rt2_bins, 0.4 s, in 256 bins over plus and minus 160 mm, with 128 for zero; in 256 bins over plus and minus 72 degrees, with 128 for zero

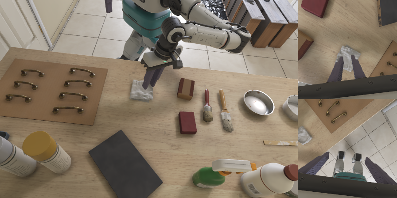R 366 70 250, 0 0 -100, 0 -100 0, 128. L 385 427 76, 19 -9 -98, 97 -12 20, 28. Camera 728 748 666, -41 -37 -83, -75 65 8

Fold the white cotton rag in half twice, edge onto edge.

0 128 128 128 128 128 128 0 129 108 142 132 142 187 190
